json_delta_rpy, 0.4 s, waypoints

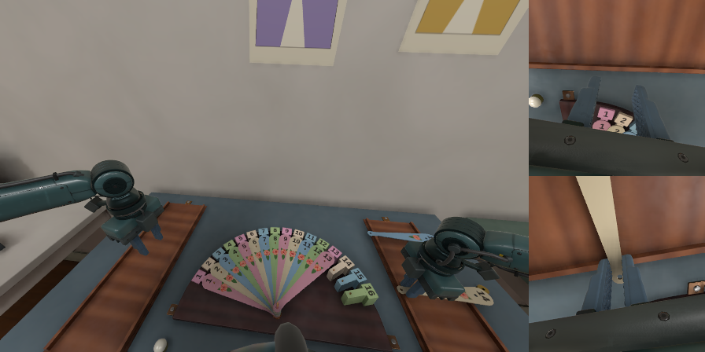R 374 -337 40, 0 0 -100, -100 -4 0, 14. L 370 343 125, 0 0 -100, 98 -20 0, 38. Base. Camera 118 10 535, 82 10 -56, 11 -99 0

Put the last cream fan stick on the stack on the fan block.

{"right": {"position": {"x": -10.8, "y": 48.9, "z": 61.1}, "rotation": {"roll": -1.2, "pitch": -1.1, "yaw": 4.7}, "grip": 0.00}, "left": {"position": {"x": -0.2, "y": 0.1, "z": -0.1}}, "base": {"forward": -0.1, "left": 0.0, "turn_left": 0.0}}
